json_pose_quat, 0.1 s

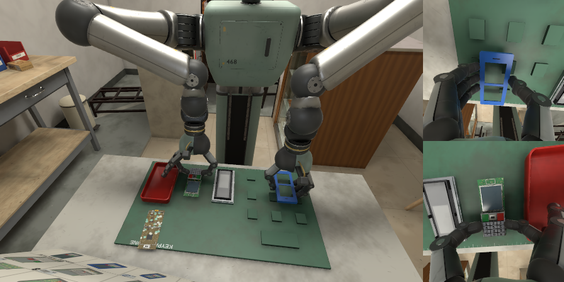R 435 -163 28, 22 -1 -98, -7 -100 0, 34, tips 0 -27 129, 23 94 136, 0 25 131, -23 95 135. L 483 108 44, 0 3 -100, -7 -100 -3, 49, tips 0 36 145, 23 -31 147, 0 -31 147, -23 -31 147. Base. Camera 917 -84 543, -79 -4 -62, -5 100 0
{"right": {"position": [0.435, -0.163, 0.028], "rotation": [0.002, 0.993, -0.037, 0.109], "gripper": 0.034, "thumb": [0.000, -0.027, 0.129], "index": [0.023, 0.094, 0.136], "middle": [0.000, 0.025, 0.131], "ring": [-0.023, 0.095, 0.135]}, "left": {"position": [0.483, 0.108, 0.044], "rotation": [0.017, -0.999, 0.033, -0.001], "gripper": 0.049, "thumb": [0.000, 0.036, 0.145], "index": [0.023, -0.031, 0.147], "middle": [0.000, -0.031, 0.147], "ring": [-0.023, -0.031, 0.147]}, "base": [0.000, 0.000, 0.000]}

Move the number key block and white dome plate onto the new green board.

{"right": {"position": [0.435, -0.163, 0.024], "rotation": [0.002, 0.993, -0.036, 0.109], "gripper": 0.031, "thumb": [0.000, -0.026, 0.128], "middle": [0.000, 0.023, 0.130]}, "left": {"position": [0.483, 0.108, 0.045], "gripper": 0.034, "thumb": [0.000, 0.028, 0.144], "index": [0.023, -0.027, 0.146], "middle": [0.000, -0.027, 0.146], "ring": [-0.023, -0.027, 0.146]}}
